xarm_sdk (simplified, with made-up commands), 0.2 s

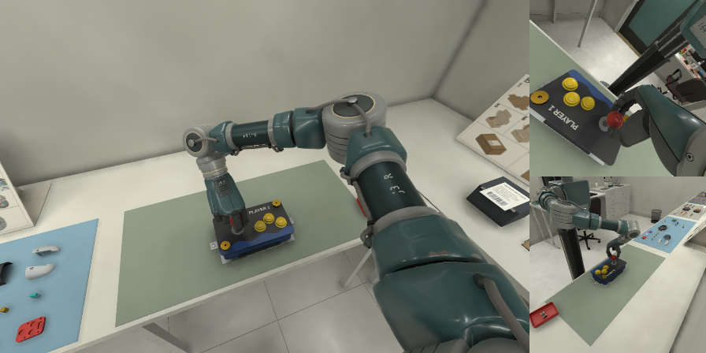R 474 -75 99, 0 -1 -100, -99 -14 0, 26, tips 14 26 124, 24 66 125, 5 67 125, -10 43 56, -22 42 51. Base. Head -20 46. Camera 130 -30 610, 65 -24 -72, -34 -94 0
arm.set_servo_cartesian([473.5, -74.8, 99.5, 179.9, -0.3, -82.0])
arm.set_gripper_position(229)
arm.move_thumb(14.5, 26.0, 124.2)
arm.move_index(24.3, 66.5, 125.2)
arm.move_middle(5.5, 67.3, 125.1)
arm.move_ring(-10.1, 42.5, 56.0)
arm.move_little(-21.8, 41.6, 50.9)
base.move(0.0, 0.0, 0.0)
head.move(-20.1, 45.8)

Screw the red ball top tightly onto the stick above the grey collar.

arm.set_servo_cartesian([473.2, -75.4, 98.1, 180.3, 0.2, -113.1])
arm.set_gripper_position(100)
arm.move_thumb(18.1, 54.6, 114.2)
arm.move_index(22.1, 54.5, 121.4)
arm.move_middle(5.6, 54.9, 120.6)
arm.move_ring(-10.6, 42.1, 56.4)
arm.move_little(-21.1, 40.7, 51.6)
base.move(0.0, 0.1, 0.0)
